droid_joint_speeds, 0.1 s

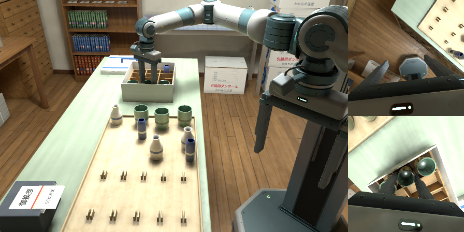R joints 93 109 -98 103 -92 85 -12, 295 -724 67, 0 0 -100, 11 -99 0, 62. L joints 95 24 -73 104 -80 107 -98, 550 67 257, 0 0 -100, 0 -100 0, 128. Torso joints 651. Base. Camera 1013 223 632, -58 -62 -53, -73 68 0

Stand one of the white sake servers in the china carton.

[0.02, 0.01, 0.19, 0.01, 0.04, 0.21, -0.01, 0.44, 0.00, 0.00, 0.00, 0.00, 0.00, 0.00, 0.00, 0.00, 0.001, 0.000, 0.000, 0.00]
